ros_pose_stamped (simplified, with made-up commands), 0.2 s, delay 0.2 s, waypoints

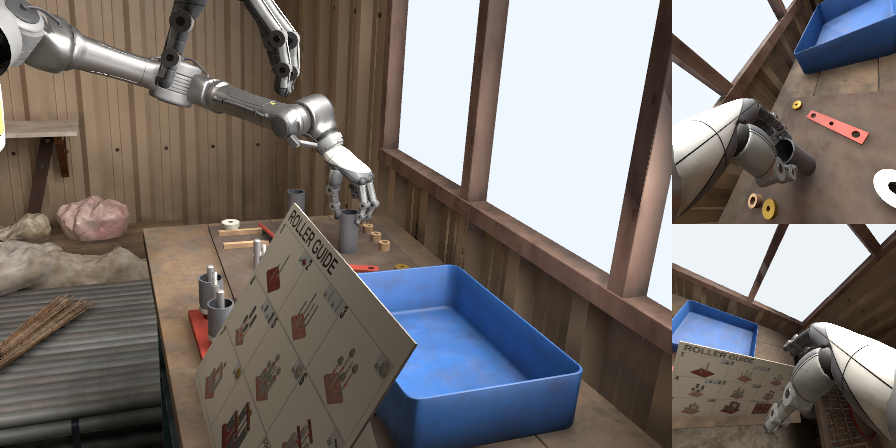R 596 -372 470, 0 0 -100, 100 -7 0, 104, tips 9 -10 133, 25 112 135, 7 113 135, -11 113 131. L 743 322 90, 0 0 -100, -89 46 0, 36, tips 14 -23 134, 25 -75 135, 6 -75 135, -11 -43 71. Base. Camera 715 -1088 569, 0 94 -33, 100 1 4
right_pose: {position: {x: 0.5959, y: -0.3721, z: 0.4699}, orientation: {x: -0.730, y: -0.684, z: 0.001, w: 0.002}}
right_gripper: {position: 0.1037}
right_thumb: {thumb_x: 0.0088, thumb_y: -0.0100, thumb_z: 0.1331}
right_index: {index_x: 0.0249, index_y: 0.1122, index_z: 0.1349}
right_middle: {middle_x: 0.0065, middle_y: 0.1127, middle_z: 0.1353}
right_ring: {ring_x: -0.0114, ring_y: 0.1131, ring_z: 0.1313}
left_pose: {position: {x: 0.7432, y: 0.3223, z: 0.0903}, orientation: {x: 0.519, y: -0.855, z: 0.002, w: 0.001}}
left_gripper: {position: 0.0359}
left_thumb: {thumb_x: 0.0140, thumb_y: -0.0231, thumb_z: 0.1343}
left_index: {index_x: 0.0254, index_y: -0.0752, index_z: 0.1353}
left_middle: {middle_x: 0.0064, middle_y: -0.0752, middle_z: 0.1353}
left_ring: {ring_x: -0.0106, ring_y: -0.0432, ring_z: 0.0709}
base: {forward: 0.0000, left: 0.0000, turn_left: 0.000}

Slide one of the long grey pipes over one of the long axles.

right_pose: {position: {x: 0.5960, y: -0.3725, z: 0.4697}, orientation: {x: -0.730, y: -0.684, z: 0.000, w: 0.002}}
left_pose: {position: {x: 0.7433, y: 0.3123, z: 0.1103}, orientation: {x: 0.519, y: -0.855, z: 0.002, w: 0.001}}
left_gripper: {position: 0.0192}
left_thumb: {thumb_x: 0.0155, thumb_y: -0.0380, thumb_z: 0.1313}
left_index: {index_x: 0.0249, index_y: -0.0677, index_z: 0.1335}
left_middle: {middle_x: 0.0064, middle_y: -0.0688, middle_z: 0.1332}
left_ring: {ring_x: -0.0106, ring_y: -0.0436, ring_z: 0.0657}
base: {forward: -0.0001, left: 0.0001, turn_left: 0.000}
